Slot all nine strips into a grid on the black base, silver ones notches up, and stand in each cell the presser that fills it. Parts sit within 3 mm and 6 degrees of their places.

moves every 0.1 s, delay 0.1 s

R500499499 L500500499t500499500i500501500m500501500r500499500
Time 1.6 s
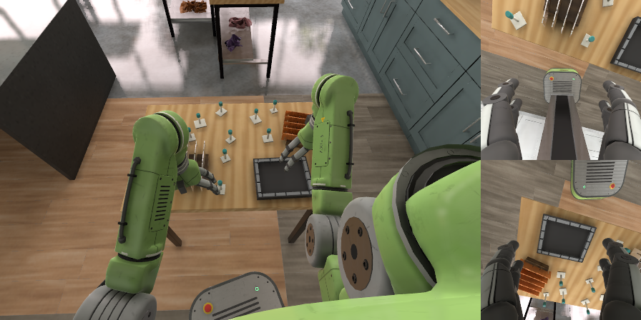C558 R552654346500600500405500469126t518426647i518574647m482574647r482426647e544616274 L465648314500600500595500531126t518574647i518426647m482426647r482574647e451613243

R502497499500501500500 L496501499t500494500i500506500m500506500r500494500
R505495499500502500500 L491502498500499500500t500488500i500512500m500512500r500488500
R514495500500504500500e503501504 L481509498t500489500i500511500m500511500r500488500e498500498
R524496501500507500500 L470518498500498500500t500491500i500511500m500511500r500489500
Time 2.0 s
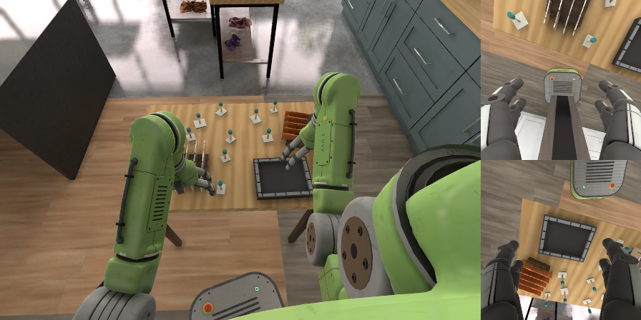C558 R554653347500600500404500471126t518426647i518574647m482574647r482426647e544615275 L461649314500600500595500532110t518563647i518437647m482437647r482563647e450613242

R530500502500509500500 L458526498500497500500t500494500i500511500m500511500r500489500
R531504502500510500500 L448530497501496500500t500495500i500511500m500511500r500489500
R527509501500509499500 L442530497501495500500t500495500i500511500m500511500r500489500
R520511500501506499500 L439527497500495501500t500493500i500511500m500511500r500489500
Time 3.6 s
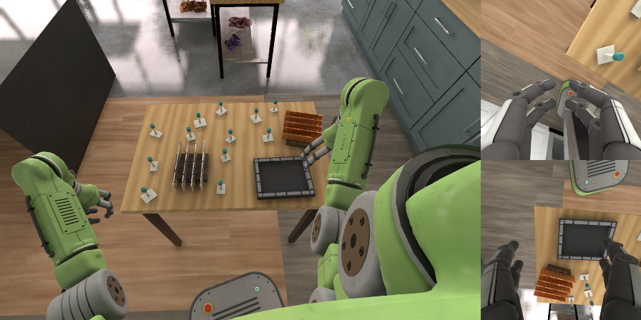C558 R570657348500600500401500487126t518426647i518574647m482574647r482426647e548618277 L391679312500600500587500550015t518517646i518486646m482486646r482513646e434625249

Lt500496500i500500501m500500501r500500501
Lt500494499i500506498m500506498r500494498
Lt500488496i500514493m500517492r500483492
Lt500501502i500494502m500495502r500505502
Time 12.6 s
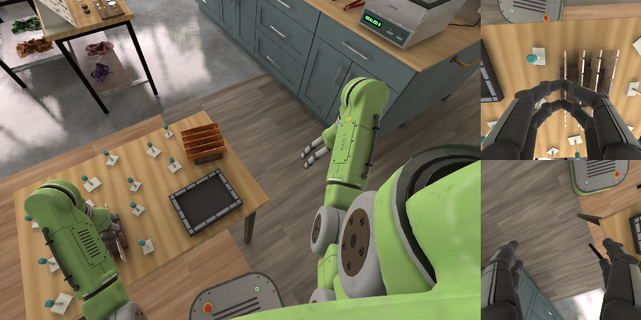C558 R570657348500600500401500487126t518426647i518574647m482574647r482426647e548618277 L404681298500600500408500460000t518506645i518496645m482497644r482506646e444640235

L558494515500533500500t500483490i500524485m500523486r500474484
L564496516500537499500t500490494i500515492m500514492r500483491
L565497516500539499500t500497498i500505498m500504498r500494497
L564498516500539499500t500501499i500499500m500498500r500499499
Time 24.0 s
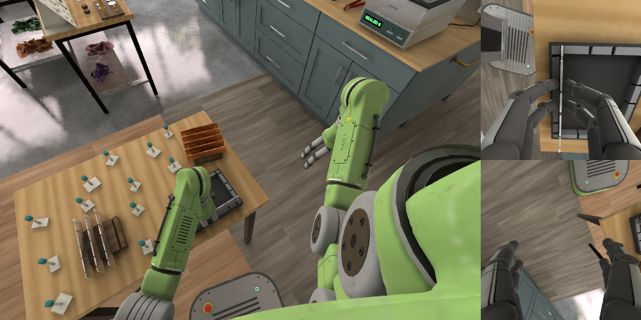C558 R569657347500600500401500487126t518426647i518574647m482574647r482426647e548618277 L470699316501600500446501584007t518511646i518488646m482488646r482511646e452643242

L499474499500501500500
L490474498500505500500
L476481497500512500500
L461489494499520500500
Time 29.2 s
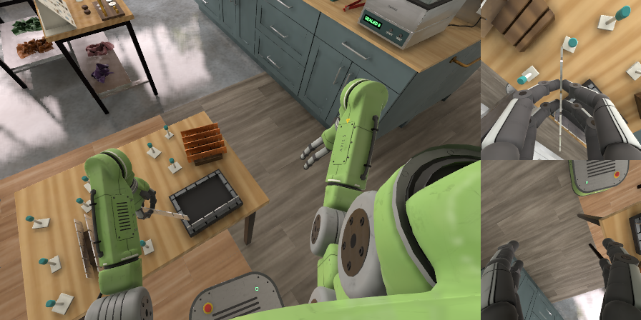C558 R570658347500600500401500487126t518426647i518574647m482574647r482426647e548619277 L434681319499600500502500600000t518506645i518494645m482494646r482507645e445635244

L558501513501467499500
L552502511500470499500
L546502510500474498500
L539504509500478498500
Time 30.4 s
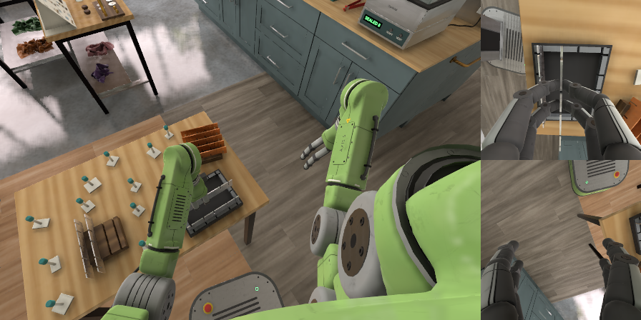C558 R569658347500600500401500487126t518426647i518574647m482574647r482426647e548619277 L464688326500600500445500584000t518506645i518494645m482494646r482507645e452639251

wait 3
L499503498502500500500
L499507497504501501500
L499512497504501500500
L499514498503500499500
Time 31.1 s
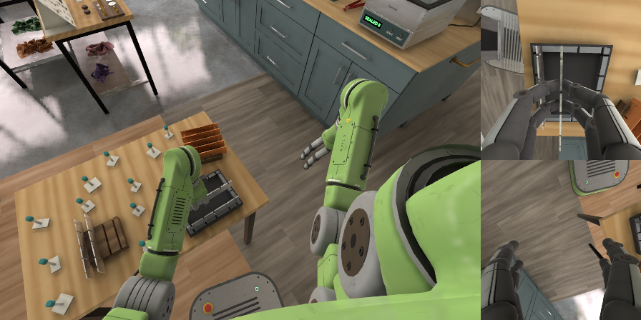C558 R569658347500600500401500487126t518426647i518574647m482574647r482426647e548619277 L464690325499600503446497584000t518506645i518494645m482494646r482507645e452641248

L499515499501500498500
L499514499
L499510499
L499507499
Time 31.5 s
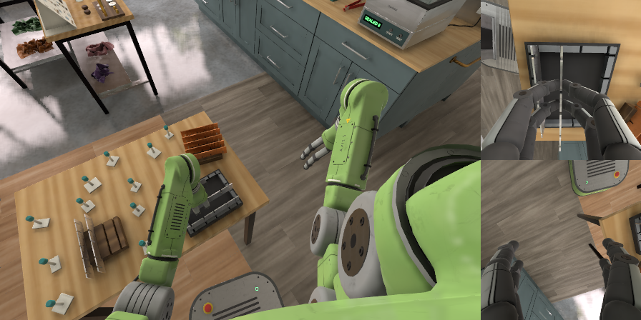C558 R569658347500600500401500487126t518426647i518574647m482574647r482426647e548619277 L464696325501600504446497584000t518506645i518494645m482494646r482507645e451643247

L499503499
L498501498
L498501497
L498501498
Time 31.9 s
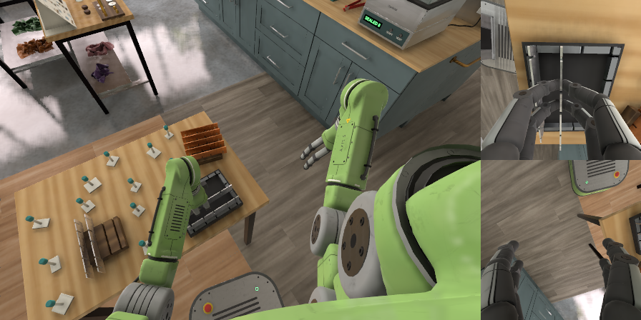C558 R569658347500600500401500487126t518426647i518574647m482574647r482426647e548619277 L463697325501600504446497584000t518506645i518494645m482494646r482507645e451643247

L500502500500500501500
L500503500499500502500
L501502500499500502500
L500502499
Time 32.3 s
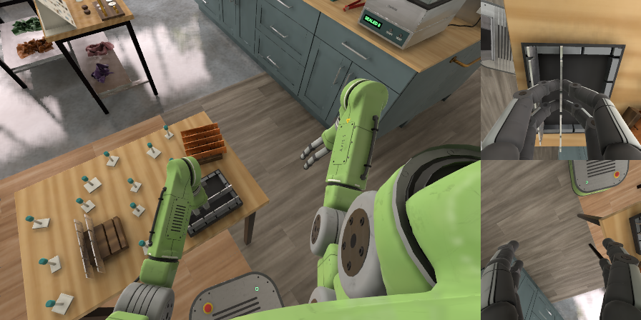C558 R569658347500600500401500487126t518426647i518574647m482574647r482426647e548619277 L463698325500600503446497584000t518506645i518494645m482494645r482507645e451643247

L500502499500500501500
L500501499
hold
hold
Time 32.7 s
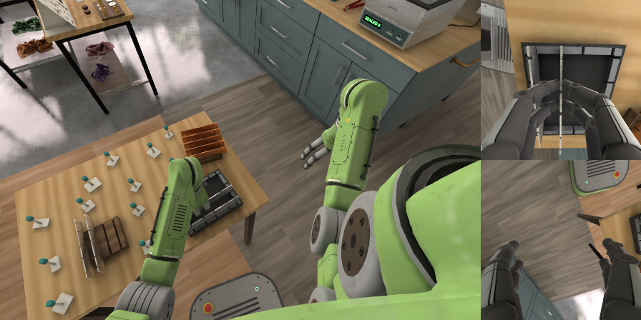C558 R569658348500600500401500487126t518426647i518574647m482574647r482426647e548619278 L464699325499600504446497584000t518506645i518494645m482494645r482507645e451643247

L500494500
L500489499
L500487499
L500489499
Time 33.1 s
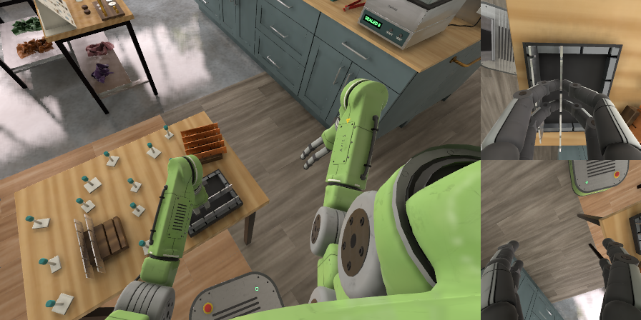C558 R569658347500600500401500487126t518426647i518574647m482574647r482426647e548619277 L464696325499600503446497584000t518506645i518494645m482494645r482507645e451642247

hold
hold
L499499499
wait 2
L500503499500500499500
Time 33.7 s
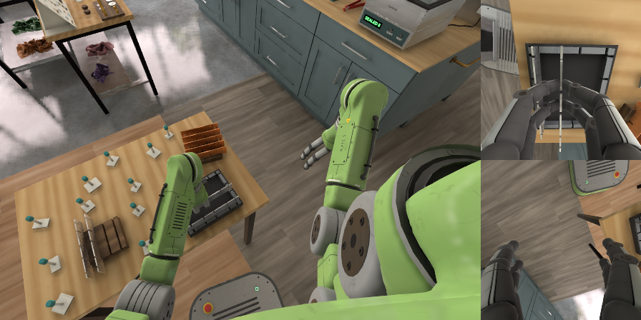C558 R569658347500600500401500487126t518426647i518574647m482574647r482426647e548619277 L464694325498600503446497584000t518506645i518494645m482494645r482507645e452642248

L499506499501500497500
L499507499
L499506499
L499503499
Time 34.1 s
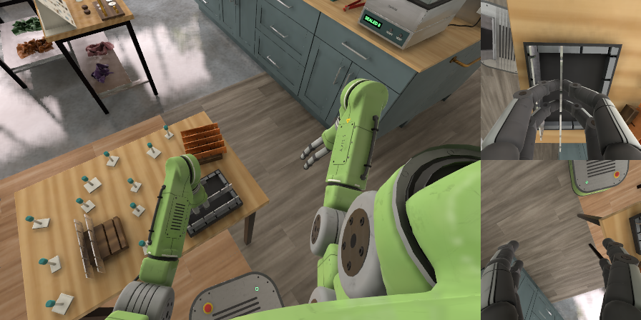C558 R569658347500600500401500487126t518426647i518574647m482574647r482426647e548619277 L464697325501600504446498584000t518506645i518494645m482494645r482507645e451643247

L498501498
L498501498
L498502498
L499502499500501501500
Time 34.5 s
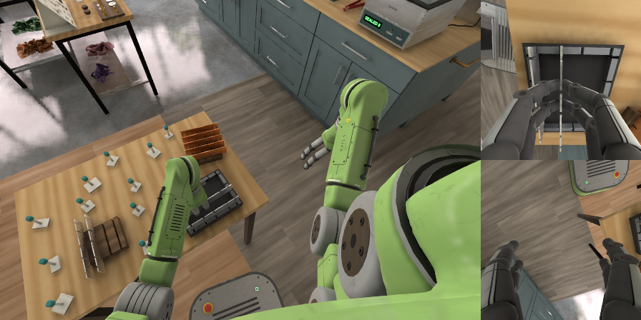C558 R569658347500600500401500487126t518426647i518574647m482574647r482426647e548619277 L463698325501600504446498584000t518506645i518494645m482494645r482507645e451643247

L500502500499501502500
L501502500499500502500
L501502500499500502500
hold
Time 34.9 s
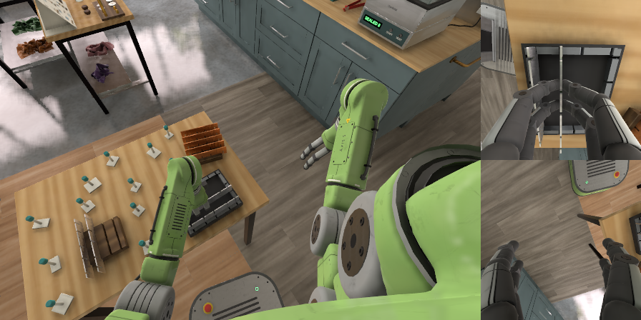C558 R569658347500600500401500487126t518426647i518574647m482574647r482426647e548619277 L463698325499600503446497584000t518506645i518494645m482494645r482507645e451642248

hold
hold
L500495499
L500489499
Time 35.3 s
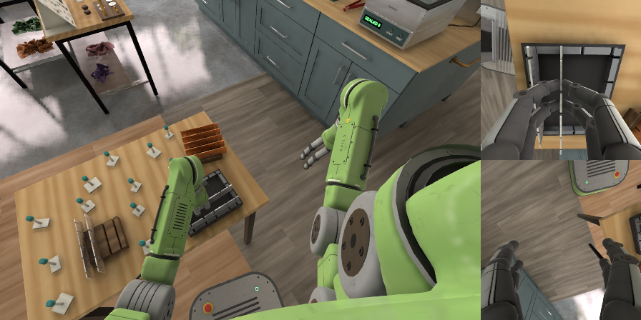C558 R569658348500600500401500487126t518426647i518574647m482574647r482426647e548619277 L463698325499600502446497584000t518506645i518494645m482494645r482507645e452642248

L500487499
L500489500
L499494499500500500500
hold
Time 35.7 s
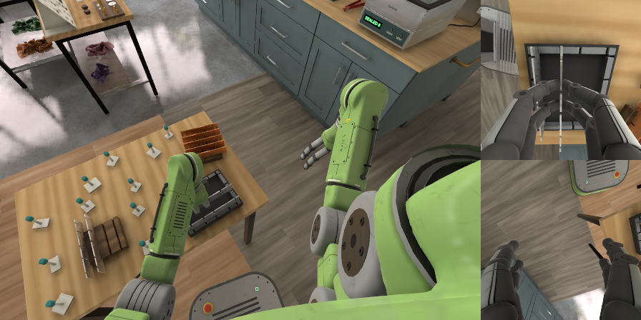C558 R569658347500600500401500487126t518426647i518574647m482574647r482426647e548619277 L463694325498600502446497584000t518506645i518494645m482494645r482507645e452642249

hold
L500499499
hold
L500503499499500498500
L501506499499500497500
L500507499
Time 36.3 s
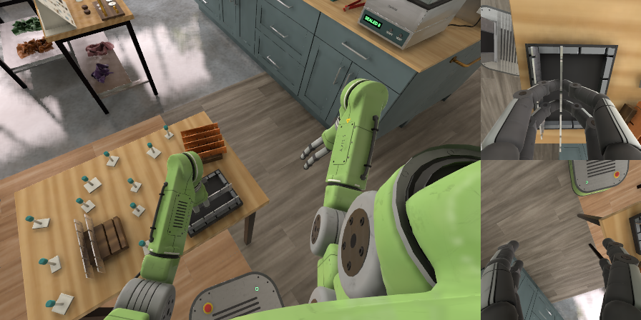C558 R569658347500600500401500487126t518426647i518574647m482574647r482426647e548619277 L464695325500600501446499584000t518506645i518494645m482494645r482507645e451642249

L499506498500500499500
L498504498
L498501498
L499500498
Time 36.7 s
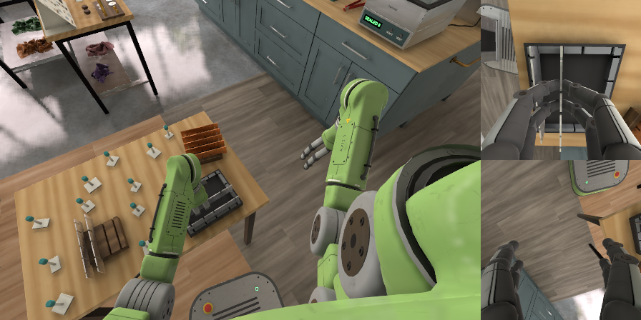C558 R569658347500600500401500487126t518426647i518574647m482574647r482426647e548619277 L463697325501600501446500584000t518506645i518494645m482494645r482507645e451642249

L499501499
L500502499499500501500
L500502500499500502500
L501502500499500502500
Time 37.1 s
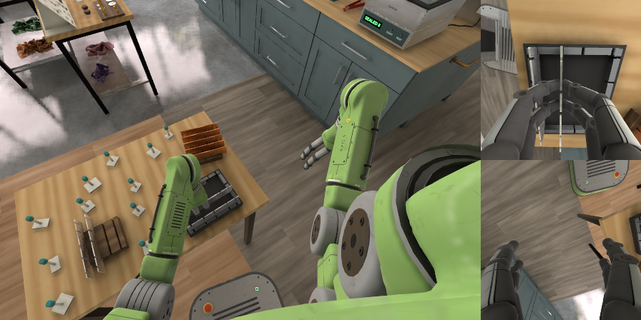C558 R569658347500600500401500487126t518426647i518574647m482574647r482426647e548619277 L463698325500600500446500584000t518506645i518494645m482494645r482507645e452642249

L501502499
hold
hold
L499499499500500500500
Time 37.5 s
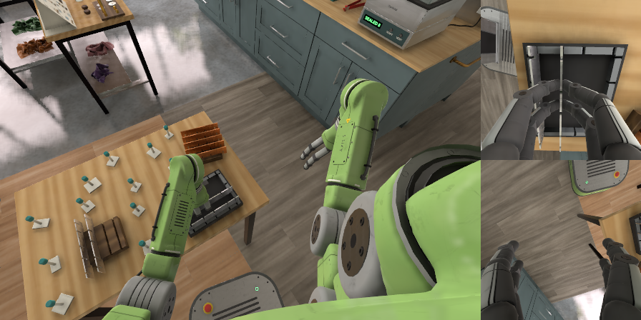C558 R569658347500600500401500487126t518426647i518574647m482574647r482426647e548619277 L464699325498600499446500584000t518506645i518494645m482494645r482507645e452642250

hold
L500500499
L500503499
L500506499t500482490i500526485m500526484r500474485
L500505499t500494497i500510496m500510496r500491496
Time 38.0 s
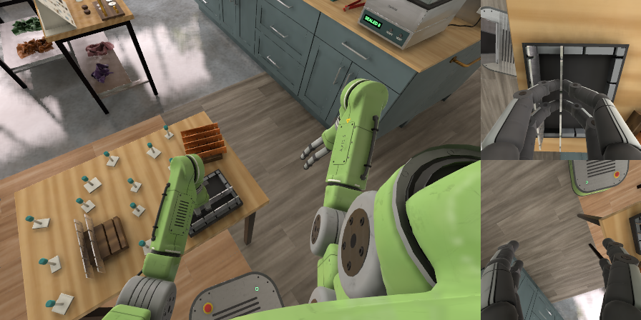C558 R569658347500600500401500487126t518426647i518574647m482574647r482426647e548619277 L464701325498600499446500584000t518506645i518494646m482494646r482507645e452642250

L500502499500500500500t500501500i500499500m500500501r500501500
Lt500501500m500499500r500501500
Lt500501500i500498500m500498500r500501500
Lt500501500r500501500
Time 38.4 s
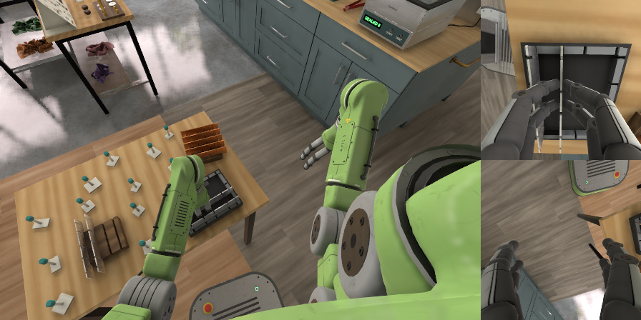C558 R569658347500600500401500487126t518426647i518574647m482574647r482426647e548619277 L464701325498600499447500584001t518509646i518491646m482492646r482509646e452642250

Lm500499499
L500499499t500501499
L500494499
L500487499i500499499
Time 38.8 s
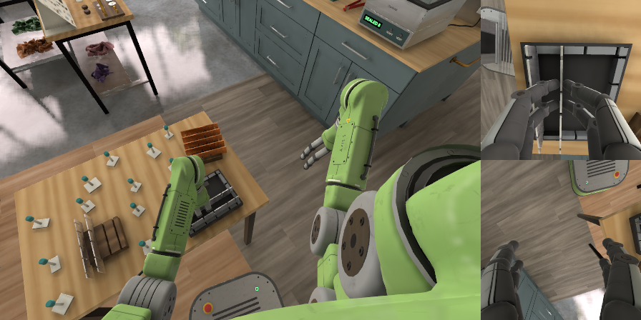C558 R569658347500600500401500487126t518426647i518574647m482574647r482426647e548619277 L464700325498600499446500584003t518510645i518491646m482491645r482510646e452642250

L499477499
L496472498500502500500i500498500m500498501
L484476495500508500500t500501501i500497501m500497501r500502500
L471484492500515500500t500502502m500497501
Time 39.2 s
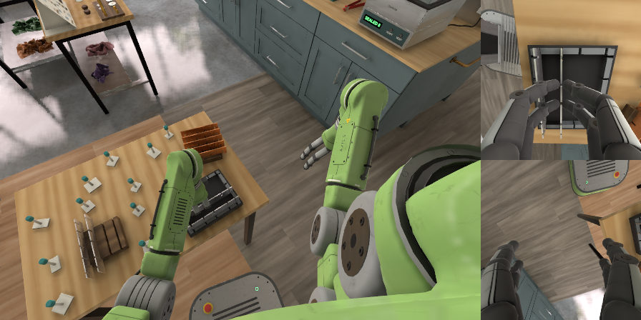C558 R569658347500600500401500487126t518426647i518574647m482574647r482426647e548619277 L462691325498600500450500587005t518510645i518489646m482490646r482510646e451640250

L456491487500522500500t500502502i500498501m500497501r500503501
L446493485500527500500t500502501
L440495483499530500500
L438496483500532500500i500499500
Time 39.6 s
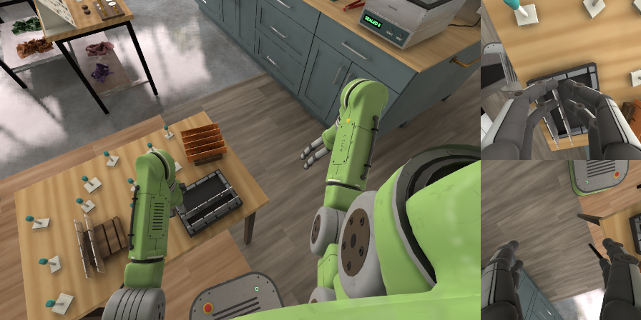C558 R570658347500600500401500487126t518426647i518574647m482574647r482426647e548619277 L438687319499600500489500599010t518513647i518487647m482487647r482513646e447639244

L437498483500533501500
L437499482500533501500
L436499483500532501500
L436501483500532501500
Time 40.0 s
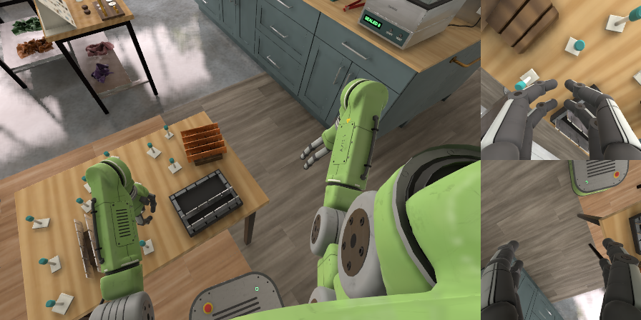C558 R569658347500600500401500487126t518426647i518574647m482574647r482426647e548619277 L416687313500600501529499596011t518513647i518487647m482487647r482513647e443637242

L438501483500532501500
L441502483499531501500
L447503485499527501500
L452504487500524501500
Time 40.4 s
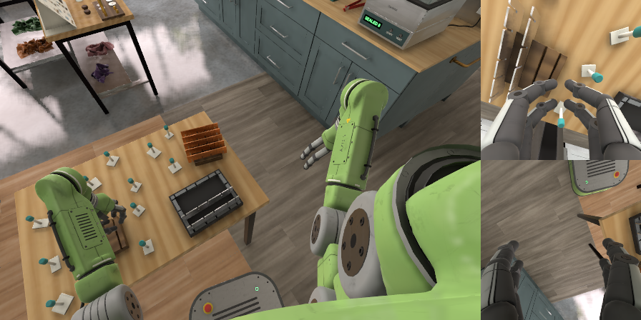C558 R570658347500600500401500487126t518426647i518574647m482574647r482426647e548619277 L392688307501600500566499575011t518513647i518487647m482487647r482513647e436634244

L459504489500521501500
L465504491500518501500
L473505492500514501500
L479505494500511501500
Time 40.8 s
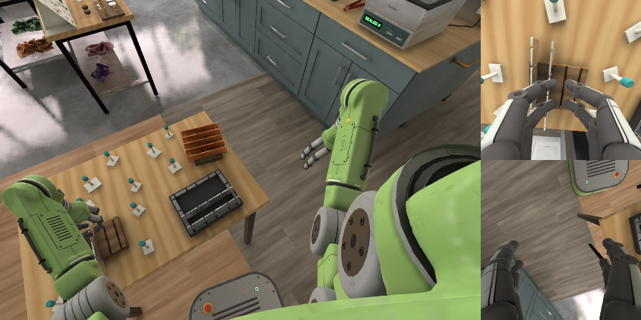C558 R570658347500600500401500487126t518426647i518574647m482574647r482426647e548619277 L378690304501600500583499556011t518513647i518487647m482487647r482513647e430633247

L487505496500507501500
L493504498500504501500
L498503498
hold
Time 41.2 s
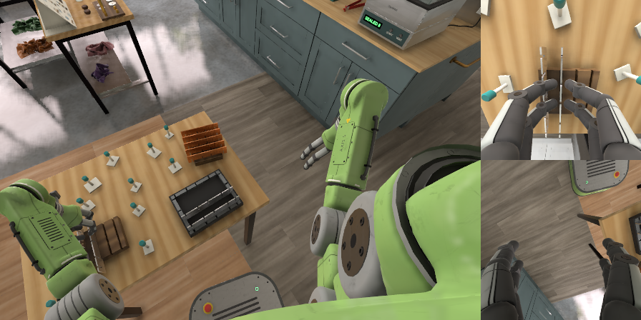C558 R570658347500600500401500487126t518426647i518574647m482574647r482426647e548619277 L374692303500600500587500550011t518513647i518487647m482487647r482513647e428632248

hold
hold
L501502500
L502506500
L502510500
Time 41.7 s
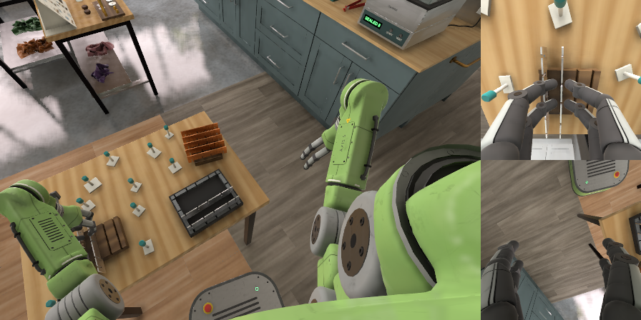C558 R570658347500600500401500487126t518426647i518574647m482574647r482426647e548619277 L374693303500600500587500550011t518513647i518487647m482487647r482513647e428633248

L501512499
L501510499
L501508499t500497500i500503500m500503500r500497500
L500505499t500495500i500505500m500506500r500495500
